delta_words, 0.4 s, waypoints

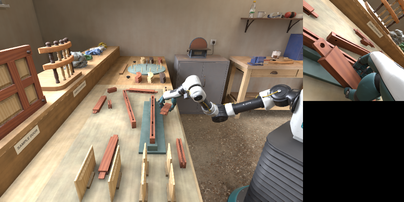R 92 492 897, -15 98 16, -96 -18 22, 34, tips 16 23 124, 21 73 125, 4 73 125, -13 72 122, -27 71 109. Base. Camera 598, 0 44 90, 100 -1 0

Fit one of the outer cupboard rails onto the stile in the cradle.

R left 15 up 48 near 78 tipnear 14 cw 20 tipleft 10 close 15t500524493i500487497m500493498r501496500l500500500 B500500500
